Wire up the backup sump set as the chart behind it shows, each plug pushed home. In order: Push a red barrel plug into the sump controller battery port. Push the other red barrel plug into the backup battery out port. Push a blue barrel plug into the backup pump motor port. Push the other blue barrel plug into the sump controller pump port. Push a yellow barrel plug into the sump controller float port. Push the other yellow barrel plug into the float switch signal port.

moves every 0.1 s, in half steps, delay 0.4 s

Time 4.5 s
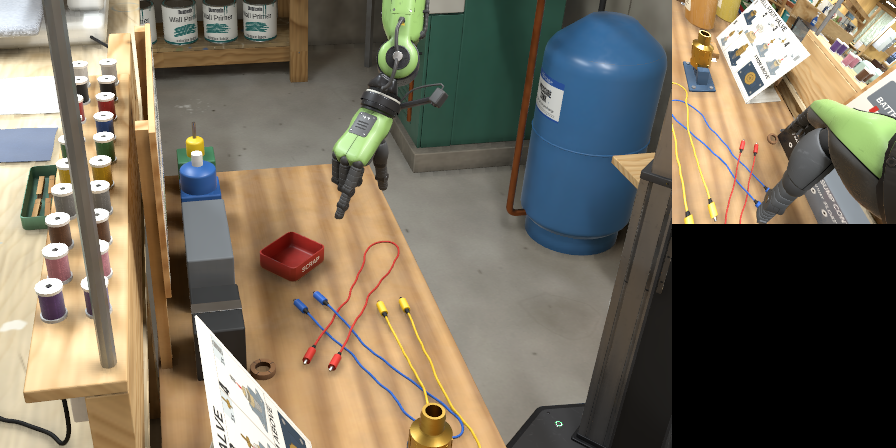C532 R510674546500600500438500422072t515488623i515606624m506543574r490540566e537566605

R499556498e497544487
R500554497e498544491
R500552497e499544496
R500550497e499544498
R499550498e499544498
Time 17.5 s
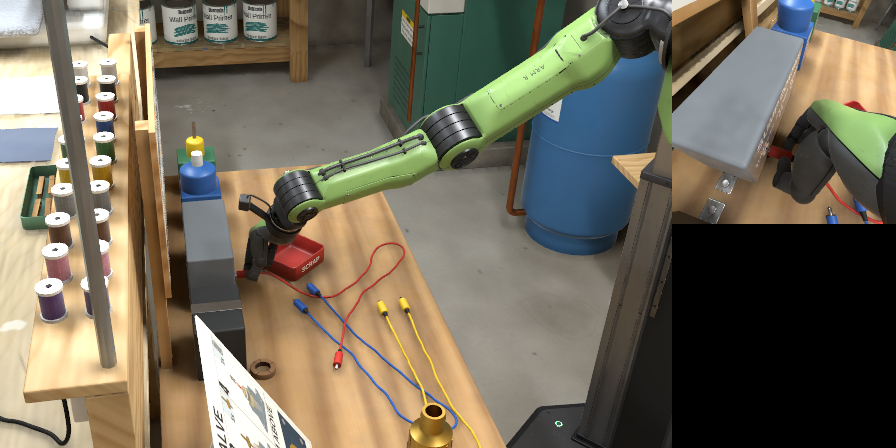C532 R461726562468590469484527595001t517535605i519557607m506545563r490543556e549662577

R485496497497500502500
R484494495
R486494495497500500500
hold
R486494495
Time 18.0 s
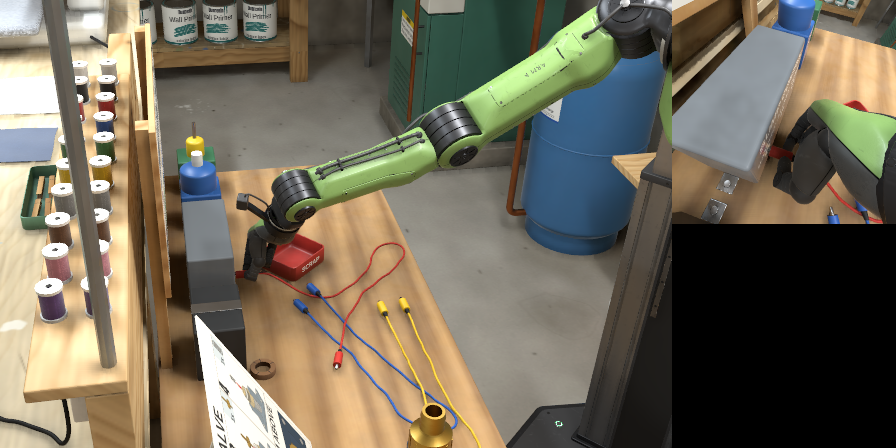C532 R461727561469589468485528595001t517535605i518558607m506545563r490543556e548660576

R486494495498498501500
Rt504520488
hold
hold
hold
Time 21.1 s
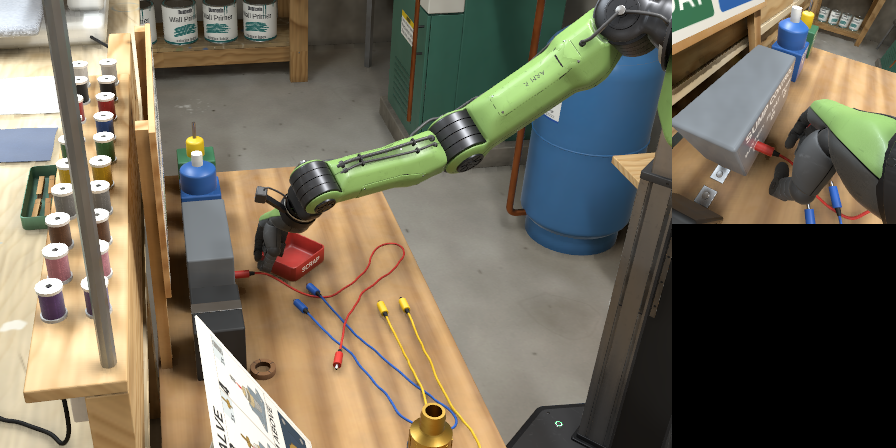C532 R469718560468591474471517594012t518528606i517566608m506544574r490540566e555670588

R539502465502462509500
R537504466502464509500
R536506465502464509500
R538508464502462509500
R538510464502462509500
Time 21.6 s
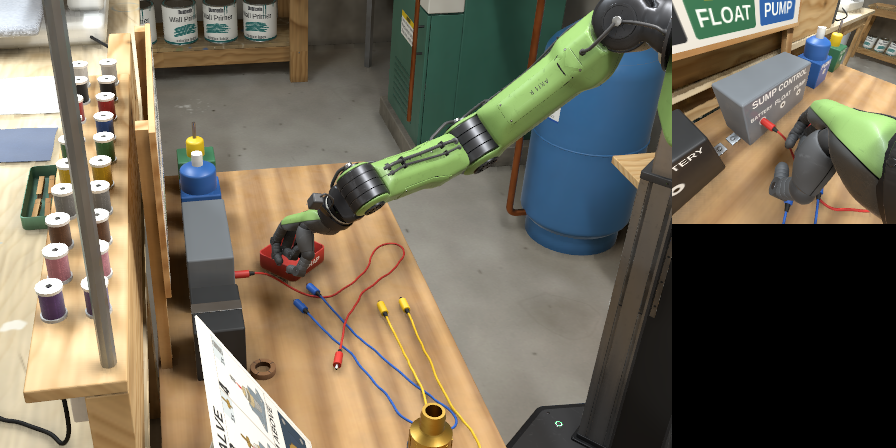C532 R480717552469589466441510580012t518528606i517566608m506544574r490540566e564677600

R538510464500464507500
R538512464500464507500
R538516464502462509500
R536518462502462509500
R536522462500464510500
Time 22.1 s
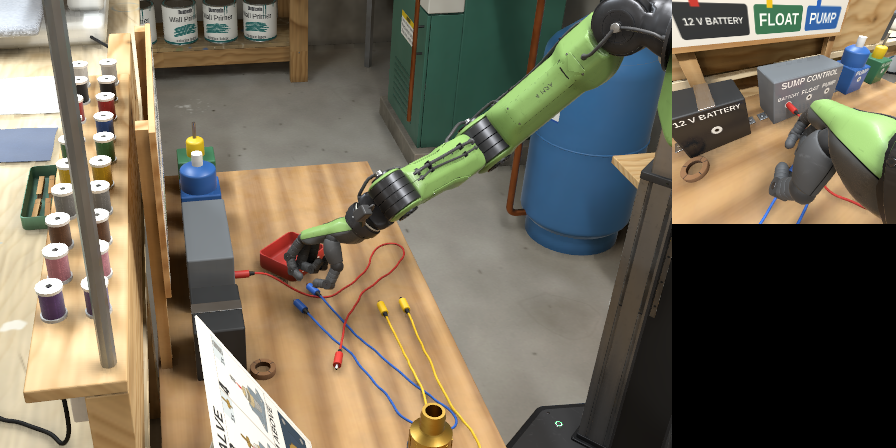C532 R490718543475587458417503556012t518528606i517566608m506544574r490540566e571680607

R534522466499470508500
R528522471500474507500
R520522480501482504500
R513524487500488503500
R507516492
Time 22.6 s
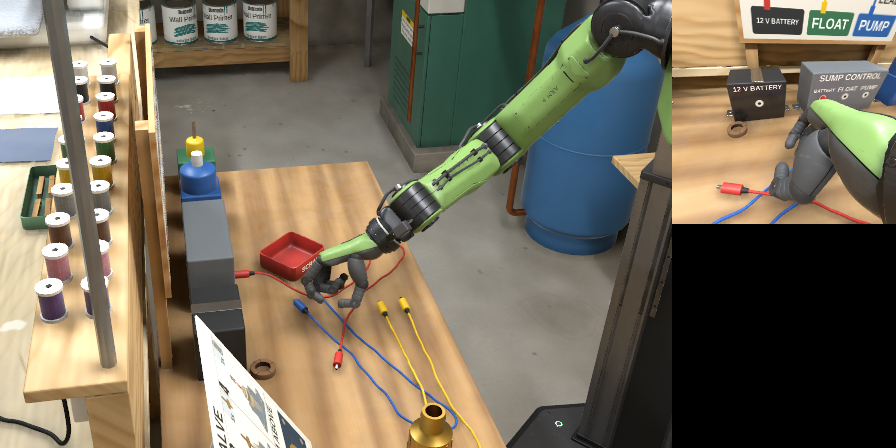C532 R500723534483586452404495526012t518528606i517566608m506544574r490540566e578683610

hold
hold
hold
hold
hold
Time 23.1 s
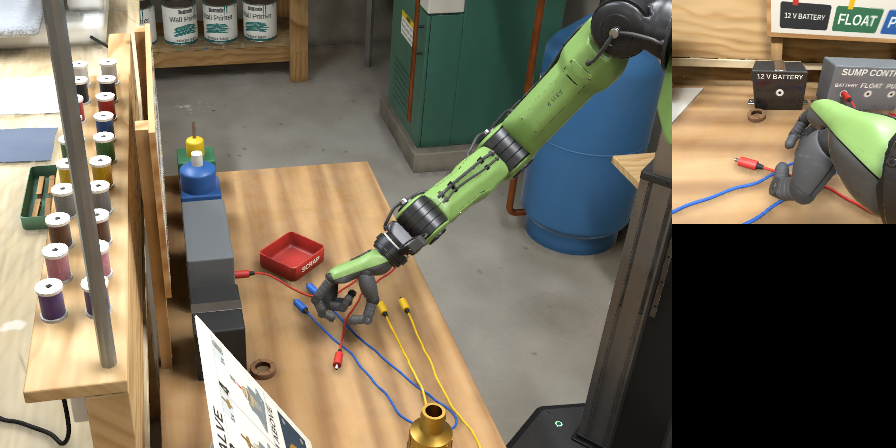C532 R503727530486586450402493516012t518528606i517566608m506544574r490540566e581685609

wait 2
R497504487500500500500
R496508475499498498500
R494514466500498497500
R494520462499498496500
R494526462499498496500
R496528468
R497526480499498498500
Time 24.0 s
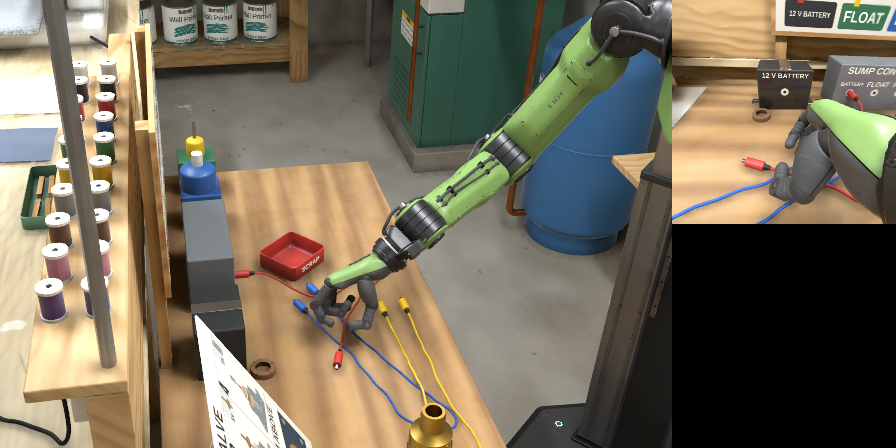C532 R503729525487586450401494515012t518528606i517566608m506544574r490540566e581687604

R499524488499498498500
R499518496
R500512500
R500506500
hold
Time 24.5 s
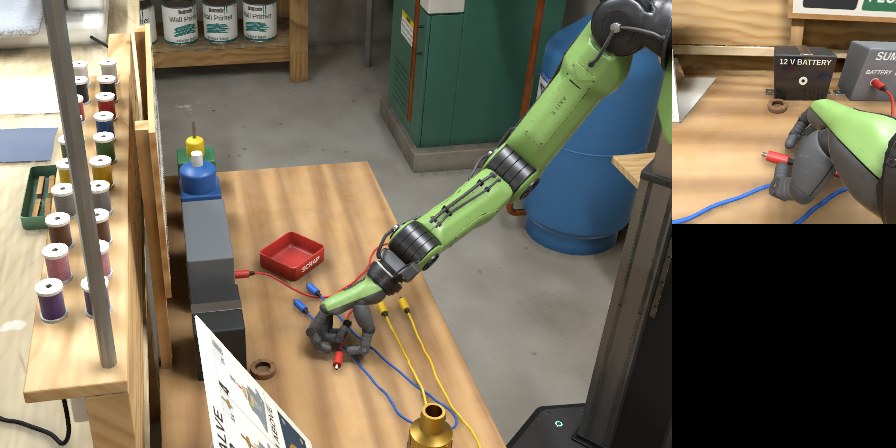C532 R502736519491586449401497513012t518528606i517566608m506544574r490540566e582689594

hold
hold
hold
R500504500t499499501
R498506501
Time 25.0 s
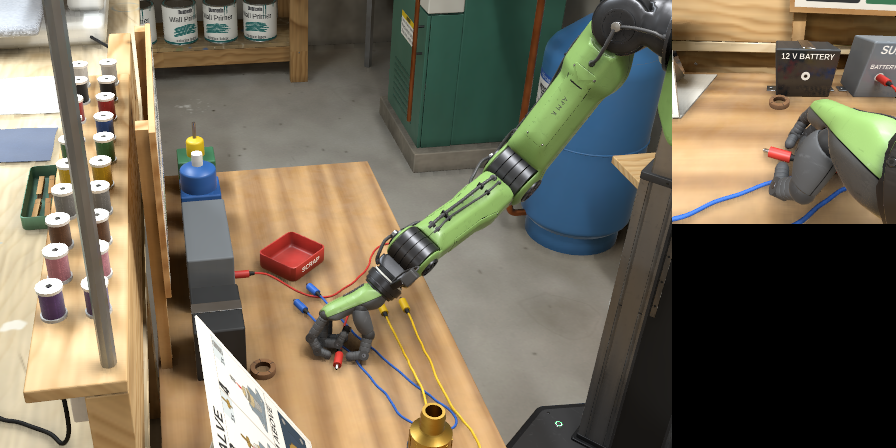C532 R502737518491585449401497513012t518528606i517566608m506544574r490540566e582689593

R498506501
R498506501502500499500
Rr499501501
Rt499498501
hold
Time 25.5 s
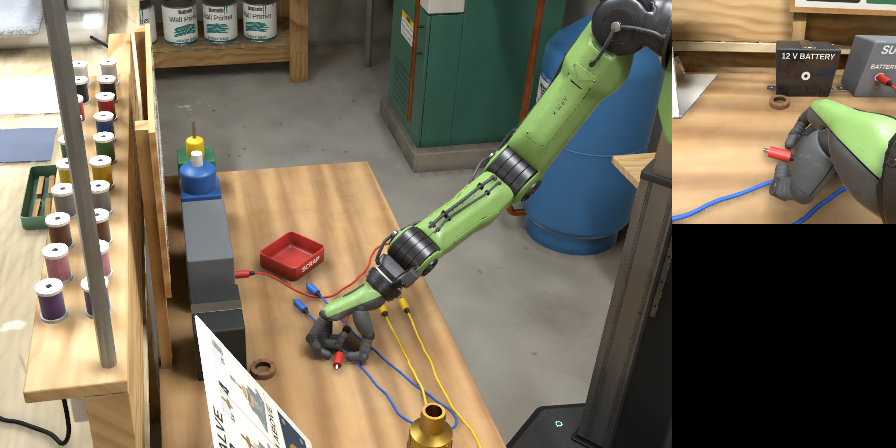C532 R502737518491585449401497513012t517528606i517566608m506544574r490540566e582689593

hold
Rt499498502
Rt500502501i501496500r501500500
Rt500503501i500495500
Rt500504501i500495500
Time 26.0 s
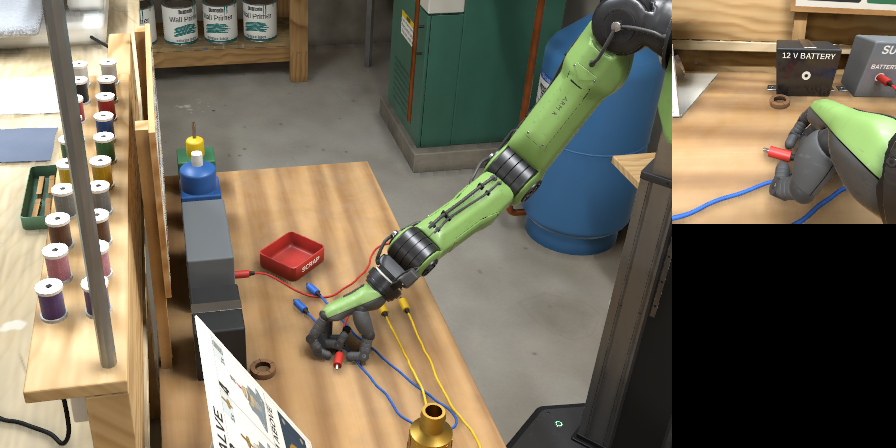C532 R502737518491586449401498513011t517528606i517566608m506544574r489541566e582689593

Ri500495500
Rt500503500i501495500
Rt500503500i501495500
Rt499503500i500499500
Rt499503499i500496498
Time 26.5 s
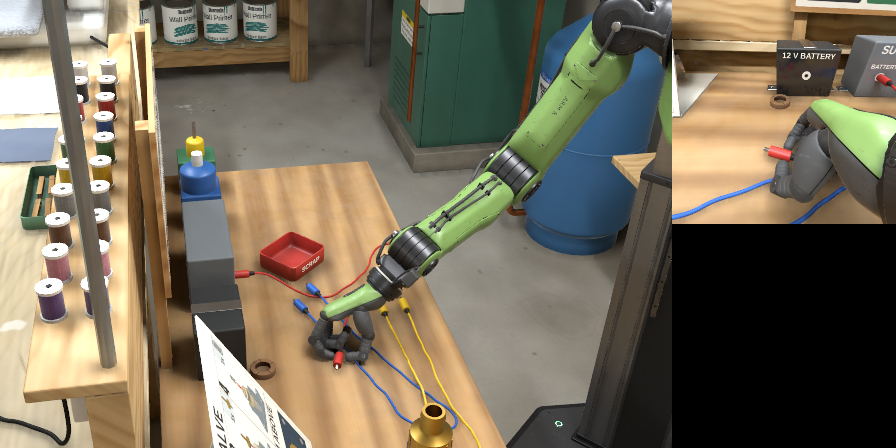C532 R502737518491586449401498513006t518531606i518561608m506544574r490541566e582689593

Rt500507497i501493496m500500497r500500497
Rt500510495i502490494
Ri502490495m500500497r500500497
Rm500500497r500500497
Rm500500497
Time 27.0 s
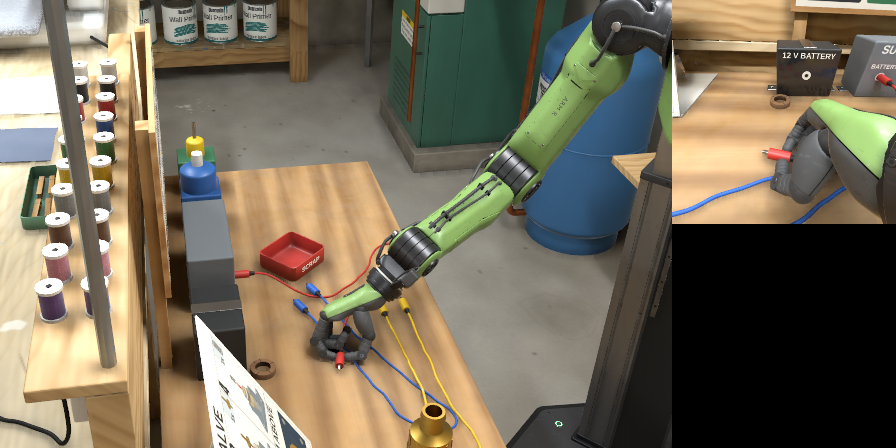C532 R502737518491586449401498513002t519533606i518557608m506544573r490541565e582689593

Rt500509496m500500497r500500497
hold
R498502504t500512495i502488494m500500497r500501497
R497482502499504498500t501519490i504482489m500500497
R494460505496510498500t502522486i504479485
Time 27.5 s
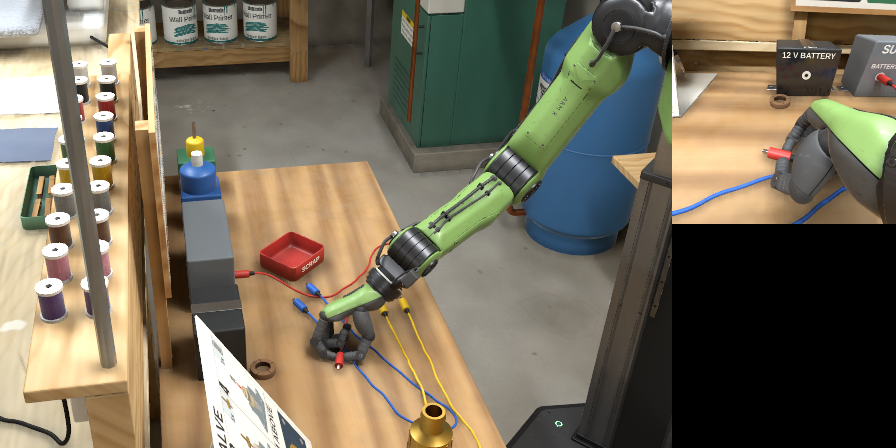C532 R502737518491586449401498513001t519534606i519557608m506544568r490541560e582689593

R489448506492520493500t502522487i504480486m500501498r499501498
R486452508490528487500t502517490i504484489m500501498
R482462506489532486500t501513493i503487493m500501498r500501498
R482474506489532486500t501511494i502489494r500501499
R482480506489532486500
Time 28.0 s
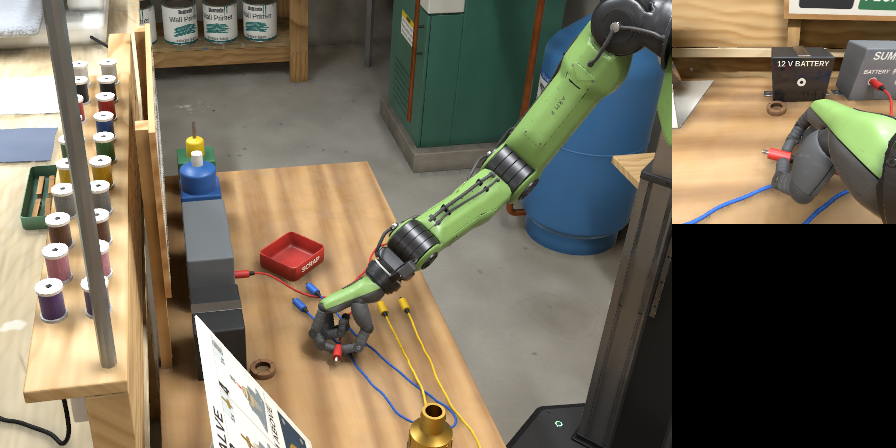C532 R501731519489585448402501521001t518534607i519556608m506544564r490542557e580688595

R482484509489532486500
R482486509490532487500
R480490507490532487500
R480492507490534487500
R480494507490534487500
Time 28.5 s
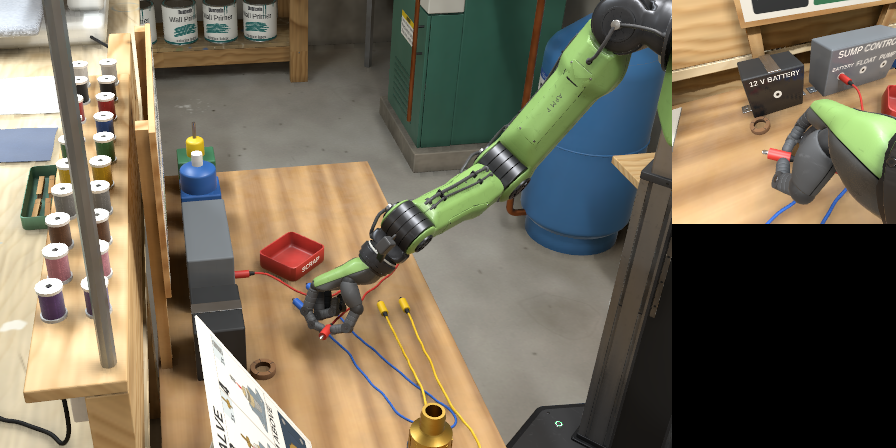C532 R496724521484581443414516548002t518534607i518556608m506545562r490543555e576686591

R480494507491534489500
R479496506490532490500
R479498506490534490500
R478500507491534489500
R478500507491534489500
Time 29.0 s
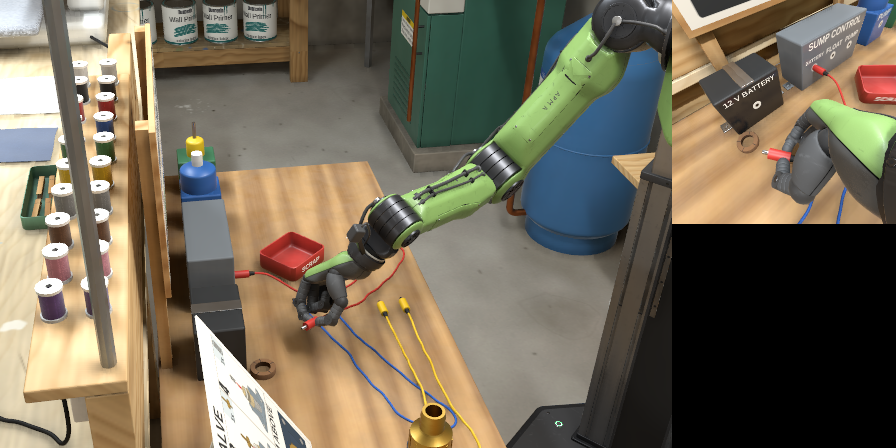C532 R490721523476578442435531569002t518534607i519556608m506545562r490543555e571684585

R476504505491534489500
R474506505491534492500
R471510505491534492500
R471512505494528492500
R471514502495522494500
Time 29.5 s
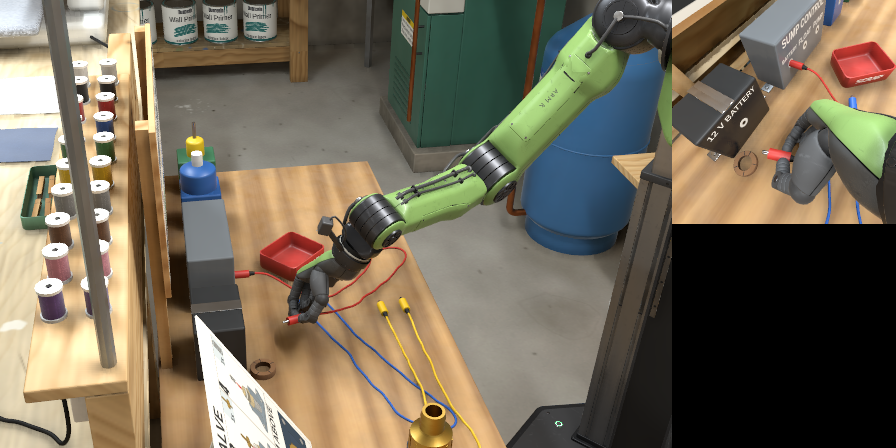C532 R484722524466576445462543582002t518534607i519556608m506545562r490543555e566680578

R476514501495514496500r500500501
R483510501497508500500
R493506500
R498500501
R501500502
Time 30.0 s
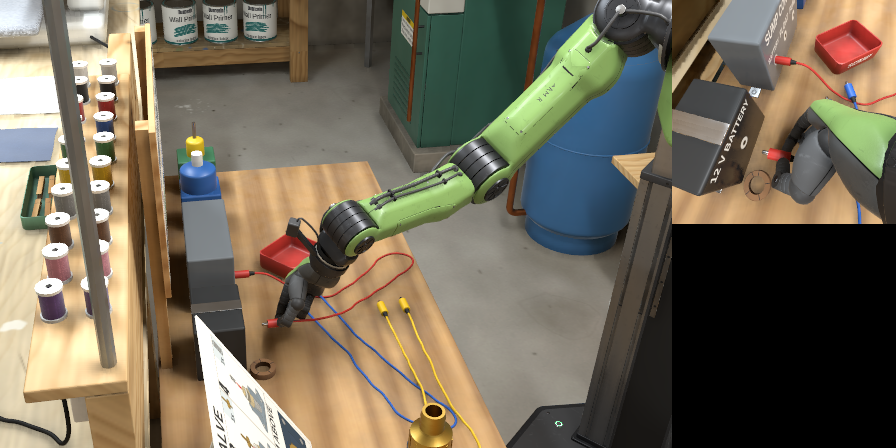C532 R476725525458575448485550585002t518534607i519556608m506545562r490544555e561674570

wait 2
R500500500500500500500
R493500500502500496500
R482500499504500492500
R478500497504500492500
R480500497501500494500
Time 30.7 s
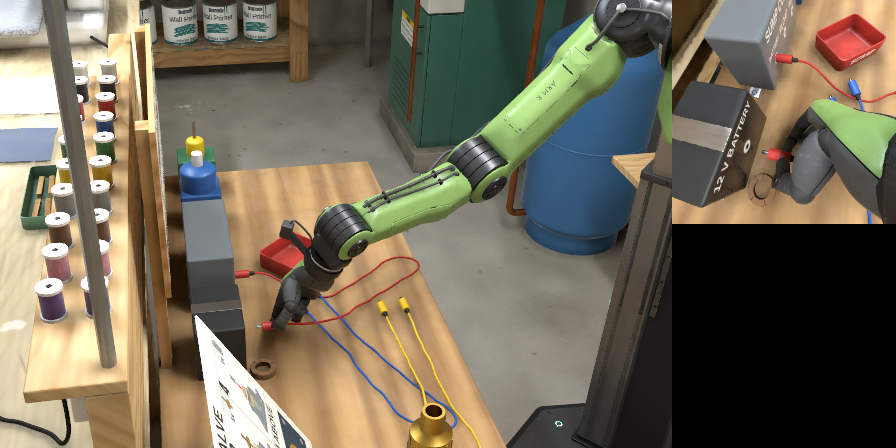C532 R475726525458574448486551585002t518534607i519556608m506545562r490544556e560673569

R485500497
R487498500
R489498499498500501500
R488498497
R492498496t501512494i502487493m500500501
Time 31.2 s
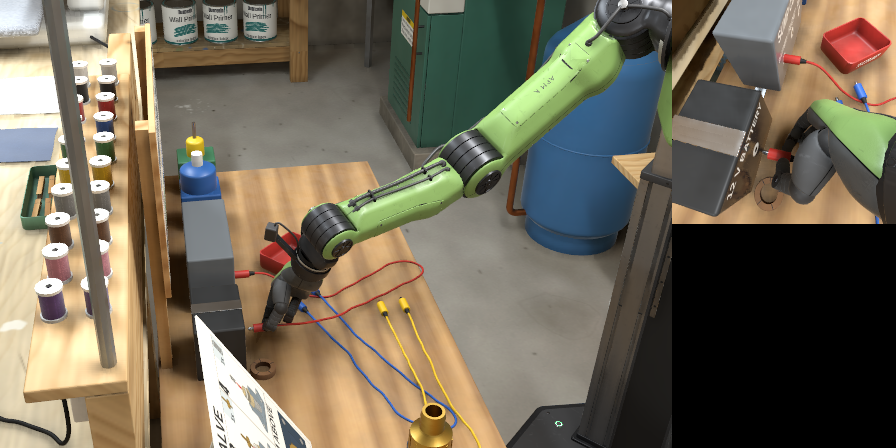C532 R471726524462577450488550586002t518534607i519556608m506545562r490544556e555666563

R493498498500500500500t502515492i503485491
Rt502517491i502483489
Rt503519489i502481486
Rt504521487i504479485
Rt505523485i505478483
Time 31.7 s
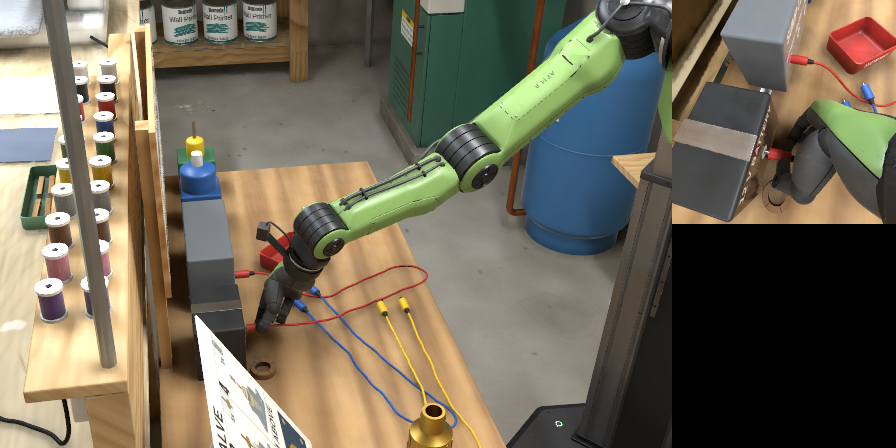C532 R469727524462577449488551585002t517534606i521557609m506545563r490544556e554664561

Rt505523486
R498498497
hold
R495496496
R494496495498500501500
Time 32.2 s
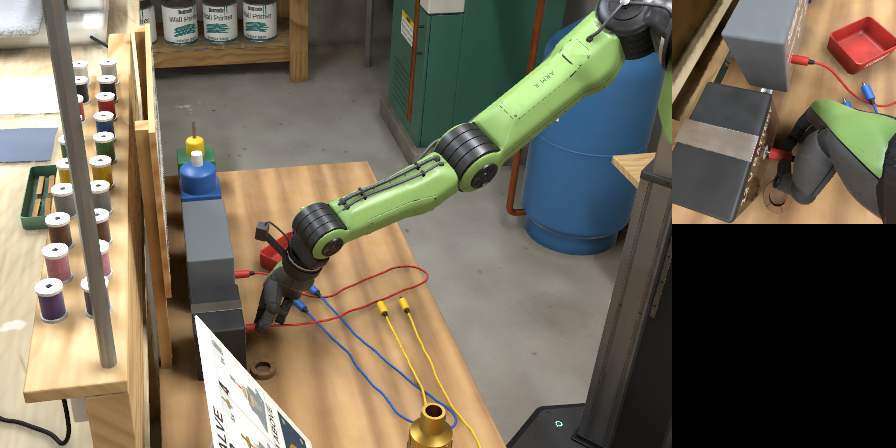C532 R468726524462577449488551585001t516534606i518556608m506545563r490544556e554664561

R491496495
R488496494
hold
R488494494498500501500
R485494494
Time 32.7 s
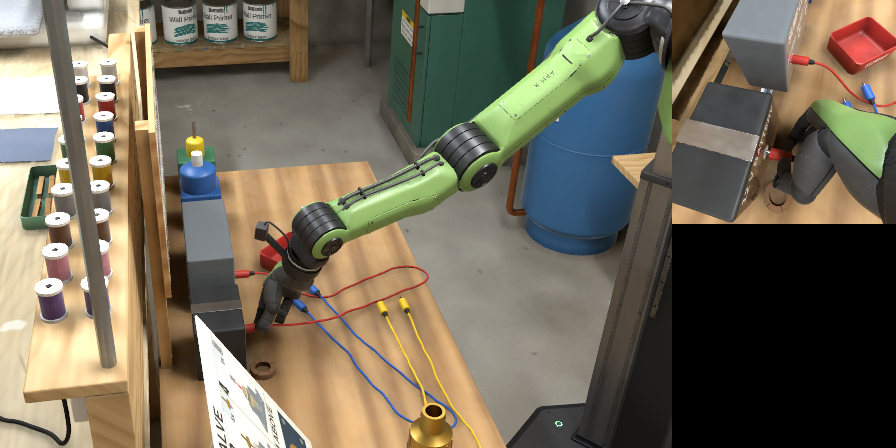C532 R468726524462577449489551585001t516534606i518556608m506545563r490544556e553663561

R485494494
R484494492498498501500
R485494494
R488494494498500501500
R485494494
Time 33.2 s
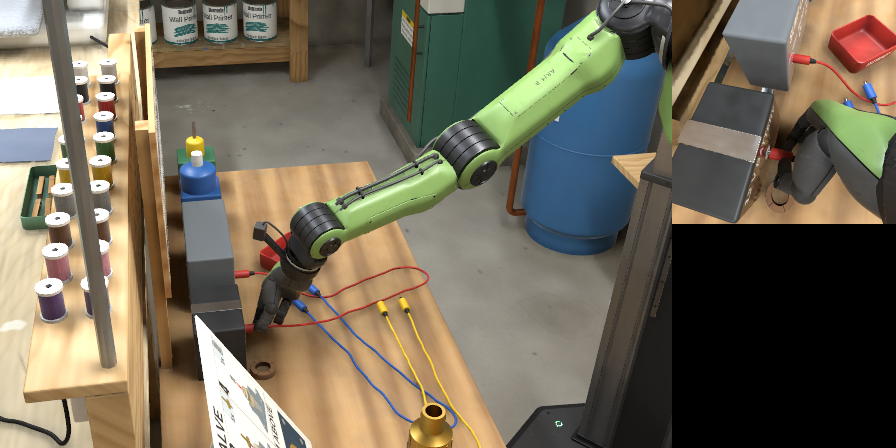C532 R467726523462576448489552585001t516535606i518557608m506545563r490544556e552661560

hold
hold
hold
R495496496500500500500t504517490i504482489
R502498499502500499500t501506497i501493497
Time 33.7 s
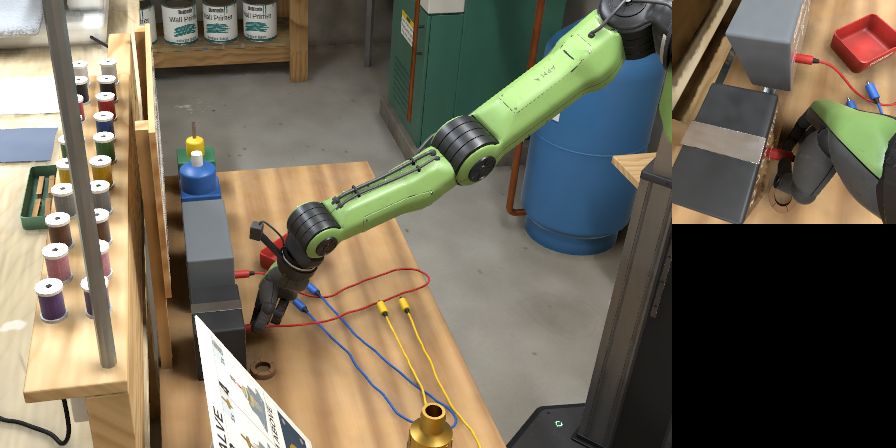C532 R467726523462576448489552584001t516535606i518557608m506545563r490544556e551659558

R503500500t500499500i500501500
Rt500498500i500502500
R502500499t500496501i500503500
Rt500496501i500503500
Rt500493500i499509499m500499505r500498504
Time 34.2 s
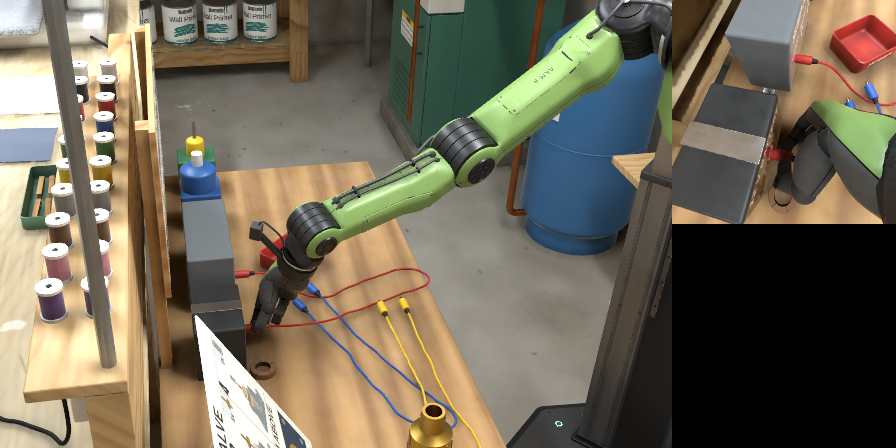C532 R467726523462577449490552585002t516534606i518558609m506545563r490544556e552660559

R502500499500500500500t501497499i499507499m500500506r500497506
Ri499504499m500500506r500497507
R501498502t501503500i500498500m500499507r500499506
R505490506504500499500t501504499i501496499m500499505
R514482515506500498500t500502500i500498500
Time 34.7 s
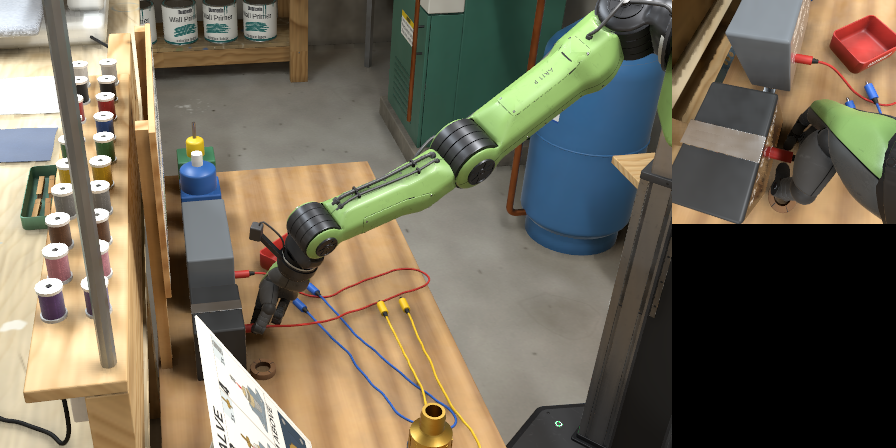C532 R467726523462577449490552585014t516527607i518566608m506544567r490541560e552660559

R525474526512500499500t501504498i501496498
R535470536514498499500t500500501i500500501
R545470551519496498500t500502499i500496499m500500499r500500499
R552474564523492497500t500498501i500501501m500500501r500500501
R557482575525488496500
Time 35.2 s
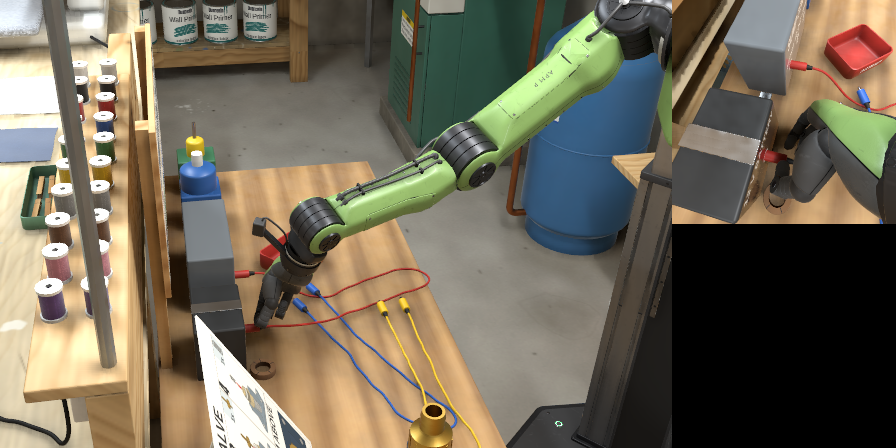C532 R470723526463580452490548587008t517531606i518563607m506544574r490540566e554665564

R561486582529486495500i500502501
R561490586531484494500
R561494586532482493500
R559500583533480490500
R555502581533480490500
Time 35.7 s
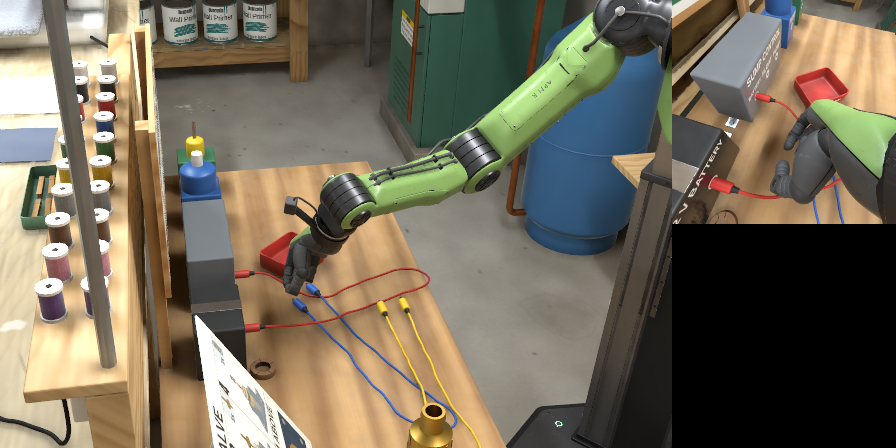C532 R484717545468589467483529594008t518530606i518563608m507544574r490540566e561676582

R553502578530480490500
R551504577530478490500
R549506573529478488500
R548506572530480487500
R543506565527480486500
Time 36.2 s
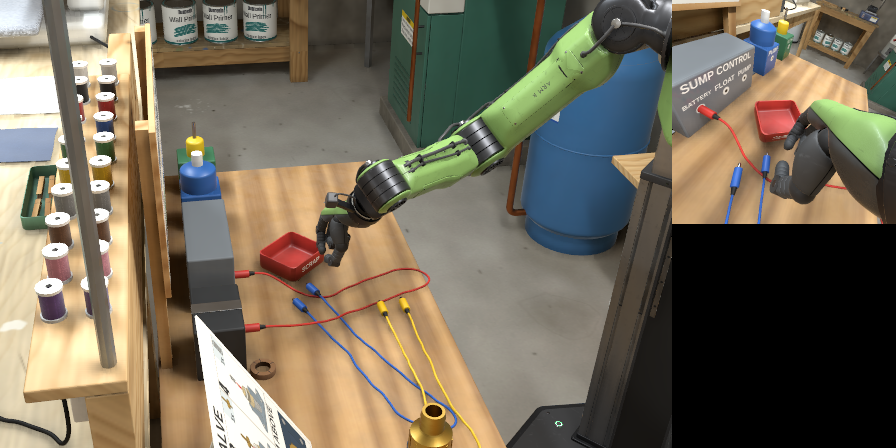C532 R499717568478597489467503594009t518530606i518564608m507544575r490540566e567678604

R540506558524482489500
R531506547520484490500
R524504535514488492500
R512502519509494495500
hold
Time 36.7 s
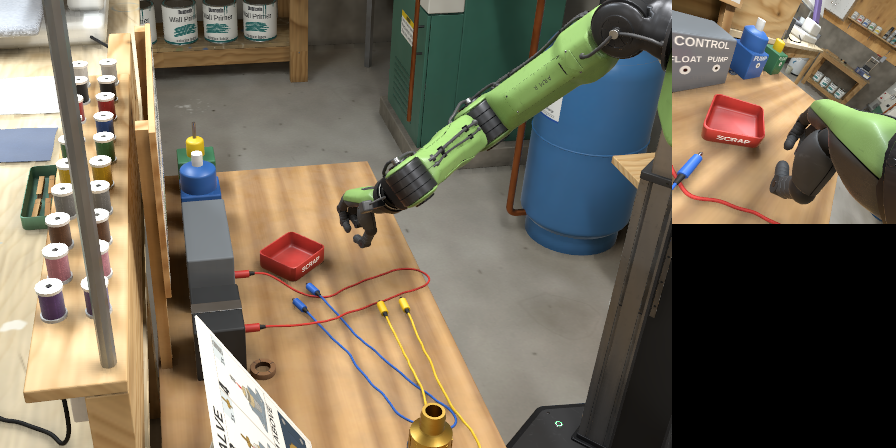C532 R511719587488599511449484585009t518530606i518564608m507544575r490540566e572674621

R500500500
R500500497500500500500
hold
R500500500
B500500502
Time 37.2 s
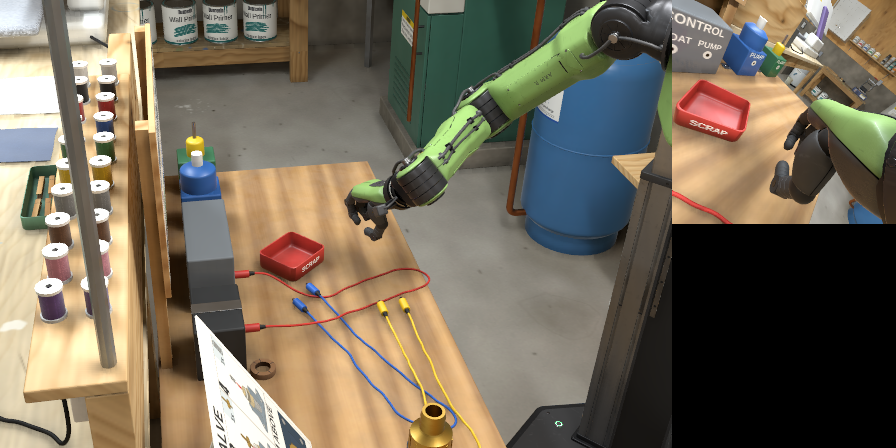C532 R514719592491598517444480580009t518530606i518564608m507544575r490540566e573672626

R500500500 B500500507
B500500514
B500500523
B500500531
R500500497 B500500538
B500500544
B500500550
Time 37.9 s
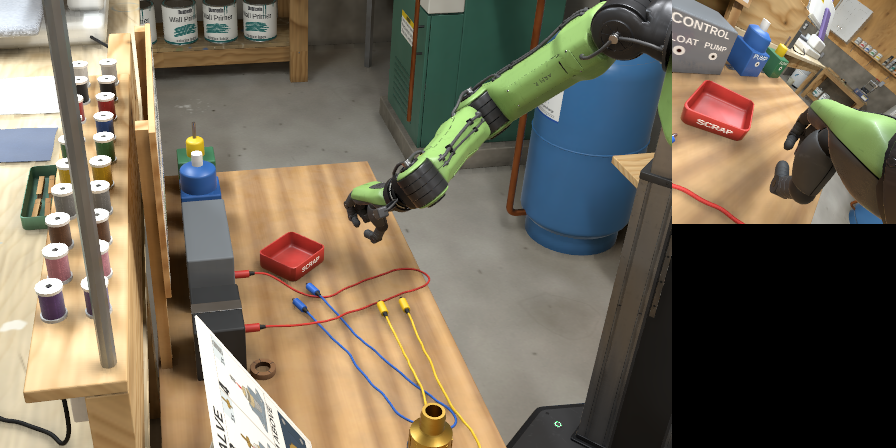C532 R514719588490598517442480579009t518530606i518564608m507544575r490540566e571672622

B500500557
B500500562
R500498497 B500500568
B499500572
B499500576
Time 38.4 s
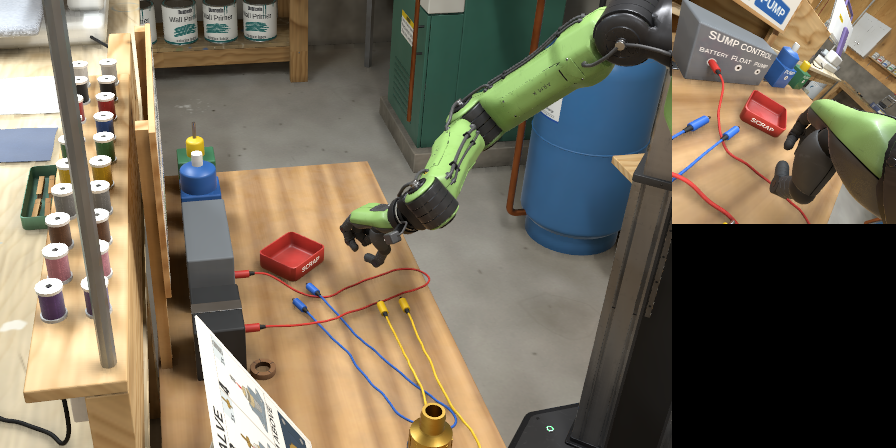C532 R513719564488598515430481569009t518530606i518564608m507544575r490540566e564672606

R502500499500500500500 B500500579
B500500582
B500500584
B500500586
B500500586
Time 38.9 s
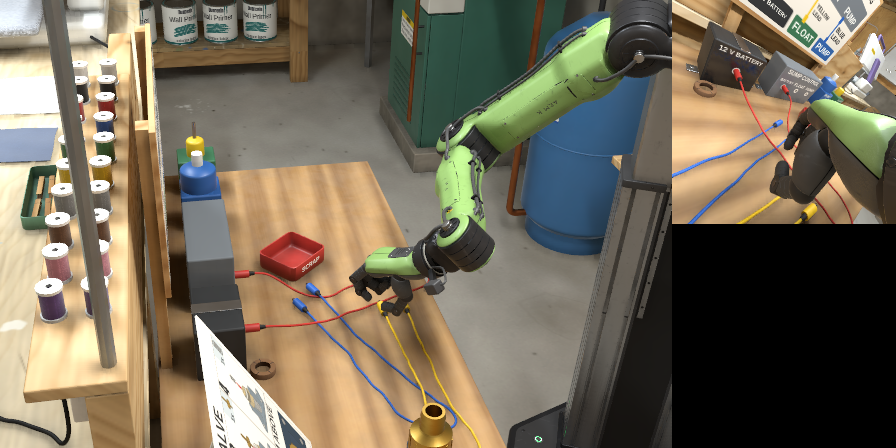C532 R520719526484598511414481548009t518530606i518564608m507544575r490540566e558672578

B499500586
B499500585
B500500584
B500500581
B500500578
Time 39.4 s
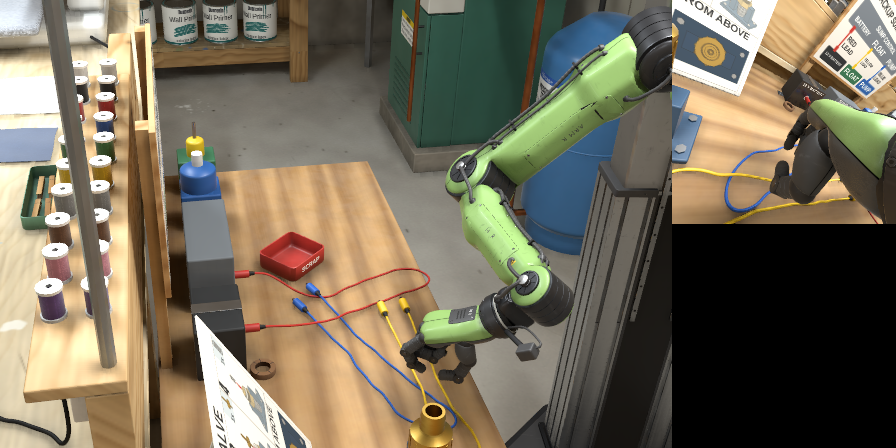C532 R541719484482598506404481519009t518530606i518564608m507544575r490540566e561672546

B500500574
B500500569
B499500565
R498500501 B499500560
B500500554
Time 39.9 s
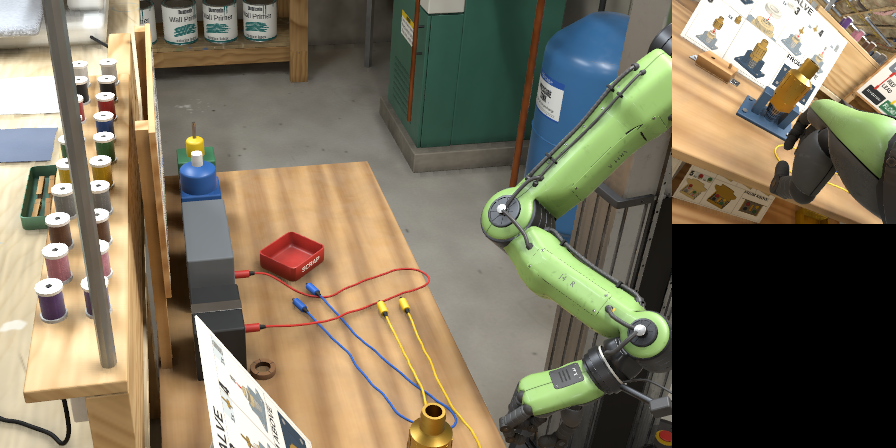C532 R573719452481598500402481490009t518530606i518564608m507544575r490540566e573672517

B500500547
B500500540
B500500533
B500500525
B500500518
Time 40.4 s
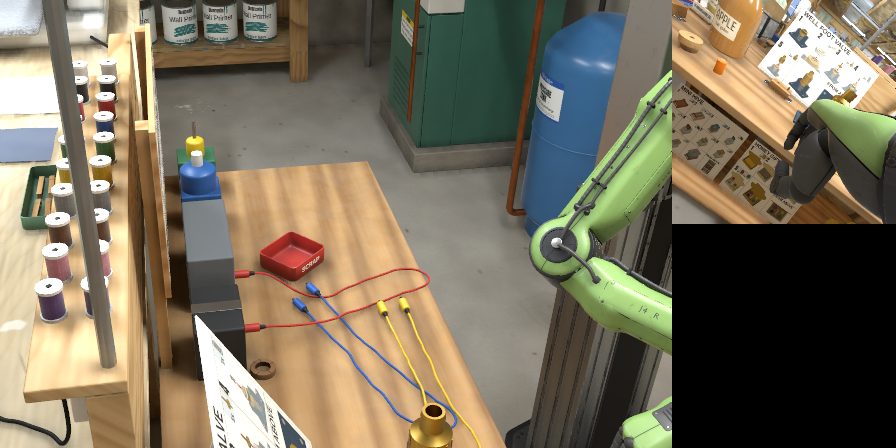C532 R601719435481598496407481468009t518530606i518564608m507544575r490540566e586672500

R498500501 B500500510
B498500502
B490501490
B478501475
B465502462
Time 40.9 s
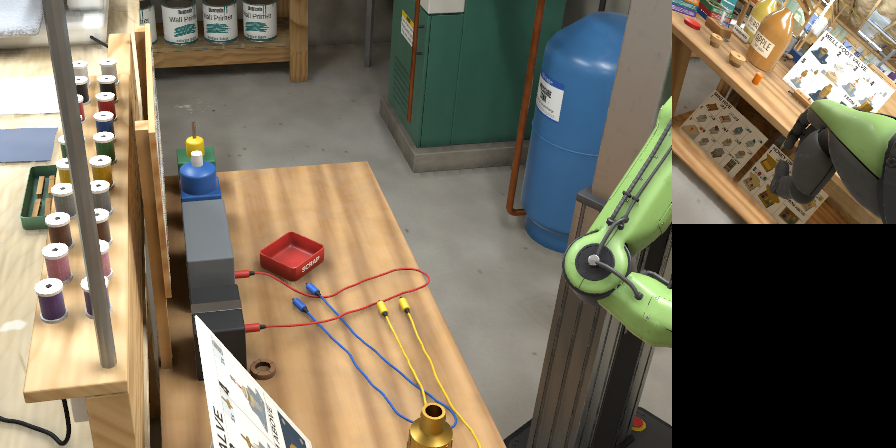C532 R615719430481598494411481459009t518530606i518564608m507544575r490540566e593672494

R493498508 B454502451
B446503441
R498498504500500500500 B440504434
B436504429
B435504429
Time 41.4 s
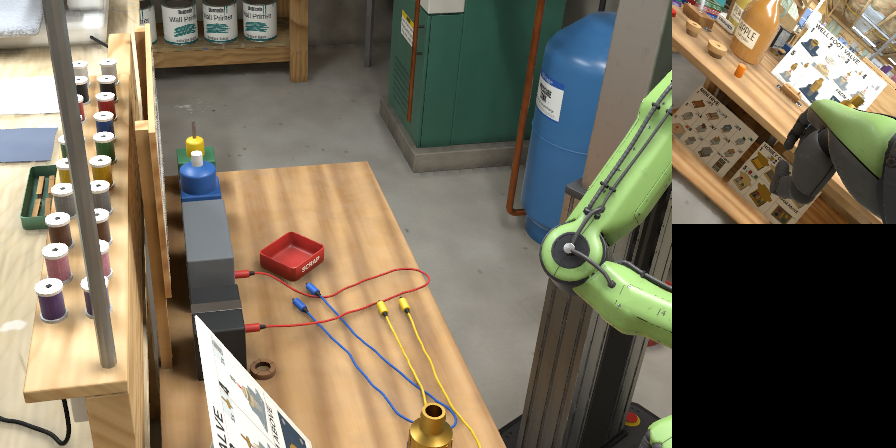C532 R596719442481598496408480467009t518530606i518564608m507544575r490540566e576672512

B437504430
B442504435
B449503444
R503500498 B459502456
B470501468
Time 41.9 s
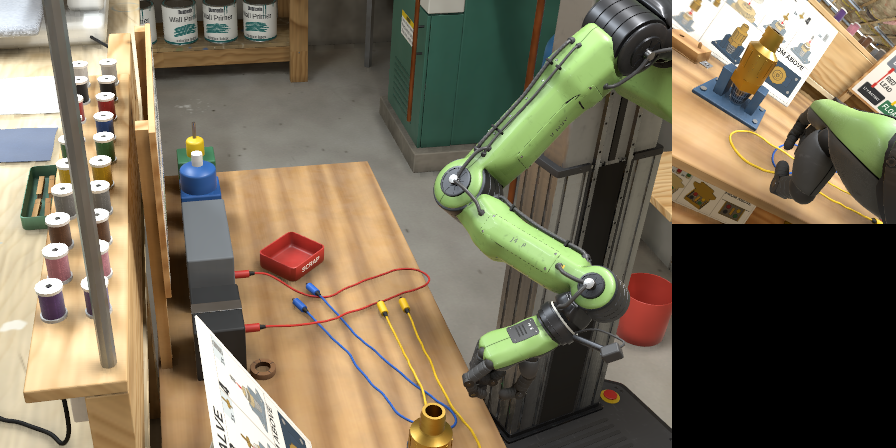C532 R547719491480598501402480491009t518530606i518564608m507544575r490540566e545672564

B483501482
R502500493
hold
hold
hold
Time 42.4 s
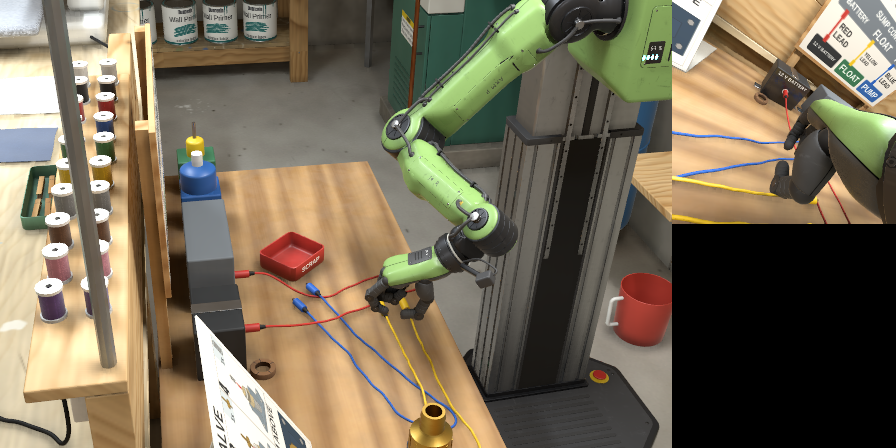C532 R522719531481598504402480508009t518530606i518564608m507544575r490540566e534672597

hold
hold
hold
hold
hold
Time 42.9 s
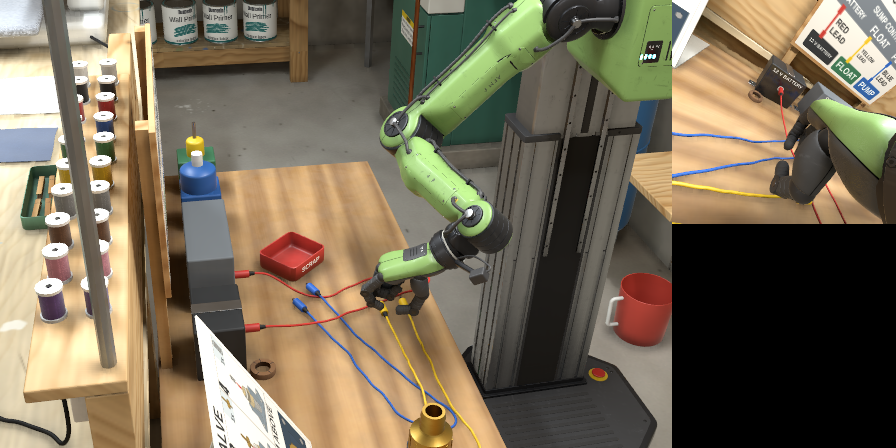C532 R522719530481598504402480508009t518530606i518564608m507544575r490540566e534672597

hold
R492498509507496502500 B500500500
R481496517514490505500
R471494528522486509500
R461492535529484511500
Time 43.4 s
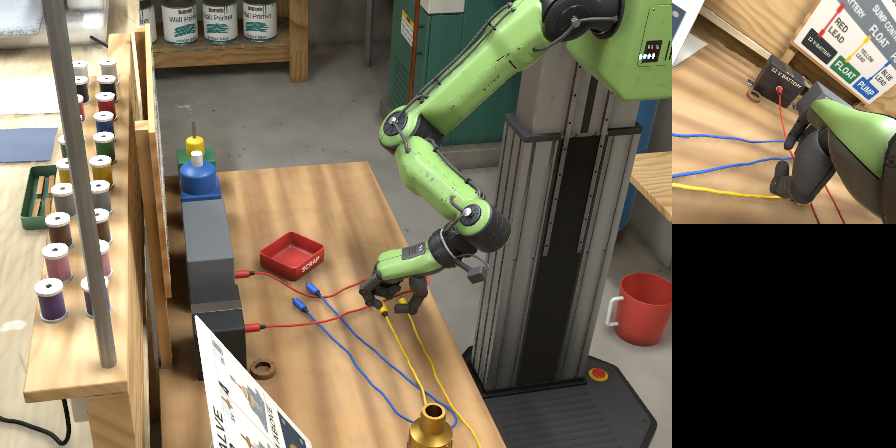C532 R522719531481598504402480509009t518530606i518564608m507544575r490540566e534672597

R458492537533482510500
R458494537533482510500
R458494537533482510500
R458494537535482509500
R458496537533484507500
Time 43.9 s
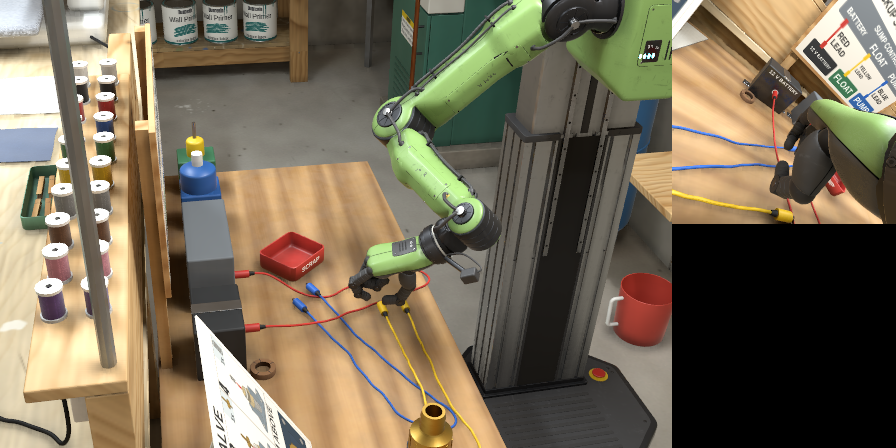C532 R514718537473594519404473494009t518530606i518564608m507544575r490540566e529666600

R458496537533484507500
R458496537533484507500
R458498537535484506500
R458500537535484506500
R459502539534486504500
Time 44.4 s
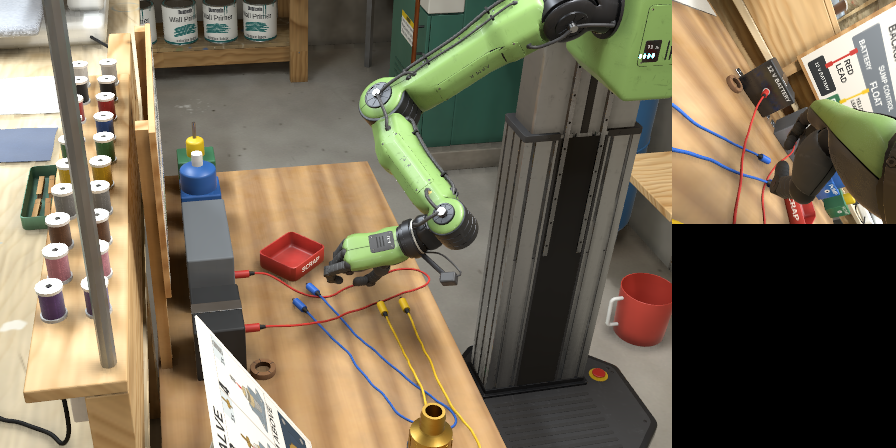C532 R501716549459580543410472467009t518530606i518564608m507544575r490540566e523659604

R463506534530488502500
R471510528524490499500
R479514519516492498500
R487514513510494497500
R495510506
